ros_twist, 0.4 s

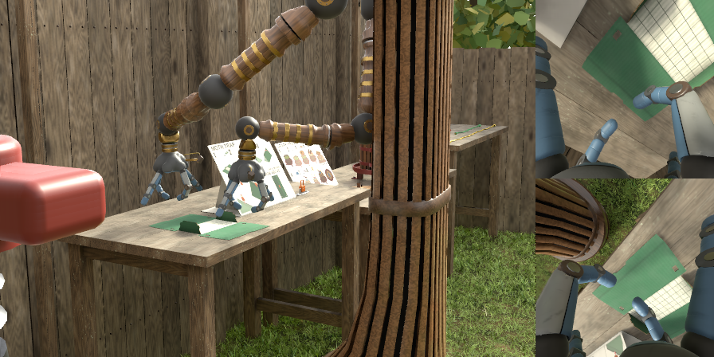R 414 161 83, 4 -1 -100, 99 -16 4, 45, tips 0 -32 163, 146 0 157, 0 33 163, -146 0 157. L 752 104 83, -4 0 -100, -98 17 4, 46, tips 0 33 163, 147 0 157, -1 -33 163, -146 0 157. Base. Camera -731 2265 615, 44 -88 -17, -89 -45 -1

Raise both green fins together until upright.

right_twist: {linear: {x: 0.001, y: 0.000, z: -0.086}, angular: {x: 0.00, y: 0.00, z: 0.00}}
right_gripper: {position: 0.046}
right_thumb: {thumb_x: 0.000, thumb_y: 0.000, thumb_z: 0.000}
right_index: {index_x: 0.000, index_y: 0.000, index_z: 0.000}
right_middle: {middle_x: 0.000, middle_y: 0.000, middle_z: 0.000}
right_ring: {ring_x: 0.000, ring_y: 0.000, ring_z: 0.000}
left_twist: {linear: {x: 0.001, y: -0.001, z: -0.087}, angular: {x: 0.00, y: 0.00, z: 0.00}}
left_gripper: {position: 0.046}
left_thumb: {thumb_x: 0.000, thumb_y: 0.000, thumb_z: 0.000}
left_index: {index_x: 0.000, index_y: 0.000, index_z: 0.000}
left_middle: {middle_x: 0.000, middle_y: 0.000, middle_z: 0.000}
left_ring: {ring_x: 0.000, ring_y: 0.000, ring_z: 0.000}
cmd_vel: {linear: {x: 0.000, y: 0.000}, angular: {z: 0.000}}
